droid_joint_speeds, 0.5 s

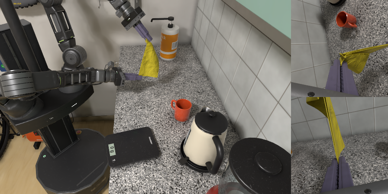R joints -12 62 49 116 16 -44 -66, 403 360 1031, 48 84 -26, 87 -50 0, 2. L joints 37 -34 14 114 -5 48 76, 420 417 1234, 64 22 -73, -72 -15 -68, 2. Torso joints 552. Camera 1004 -268 1650, -50 56 -66, 75 66 0

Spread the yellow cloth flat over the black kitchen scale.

[0.02, 0.04, -0.02, 0.03, -0.07, -0.04, 0.03, 0.97, 0.00, 0.00, 0.00, 0.00, 0.00, 0.00, 0.00, 0.97, 0.000]
